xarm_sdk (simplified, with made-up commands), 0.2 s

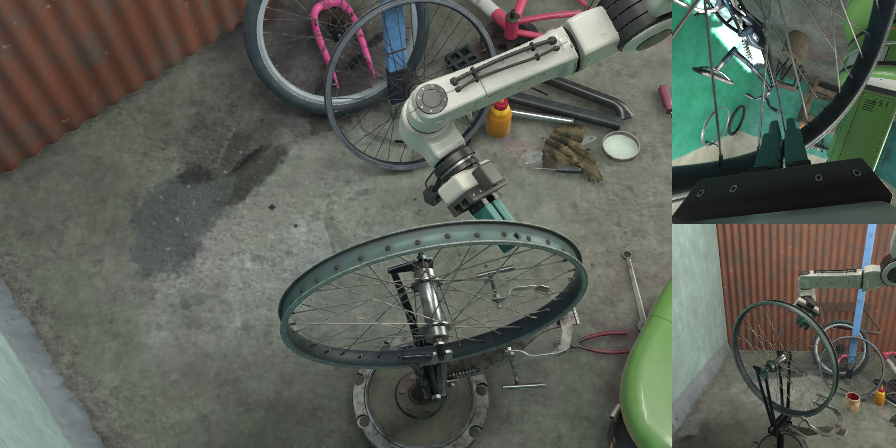R 460 283 778, -87 35 -34, -16 -86 -48, 10. Camera 266 839 1761, 38 -38 -84, -82 -56 -11
arm.set_servo_cartesian([459.8, 283.5, 778.0, -125.8, 54.1, 37.5])
arm.set_gripper_position(90)

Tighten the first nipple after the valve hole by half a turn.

arm.set_servo_cartesian([455.1, 286.5, 776.9, -131.7, 53.2, 38.8])
